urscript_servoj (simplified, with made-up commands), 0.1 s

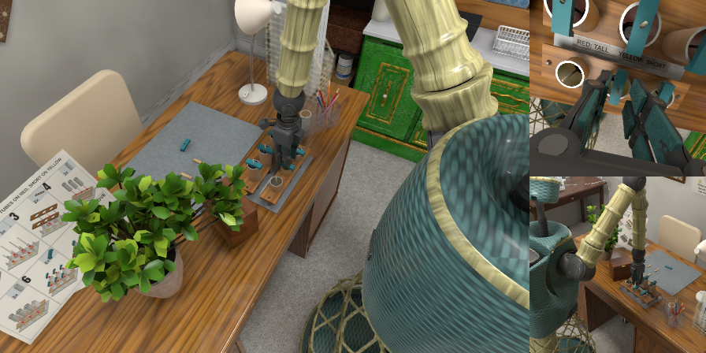R joints 146 11 -11 139 -32 -6 30, 470 -324 131, 1 0 -100, -22 -97 0, 25. Torso joints 646. Base. Camera 296 335 942, 21 -56 -80, -95 -32 -3
servoj([2.5494, 0.1875, -0.1847, 2.4340, -0.5533, -0.0990, 0.5184])
rq_move(197)
set_torso([0.646])
set_base([0.000, 0.000, 0.0000])

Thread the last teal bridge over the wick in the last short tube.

servoj([2.6160, 0.2222, -0.1544, 2.3716, -0.5096, -0.2366, 0.5600])
set_base([0.000, 0.000, -0.0004])
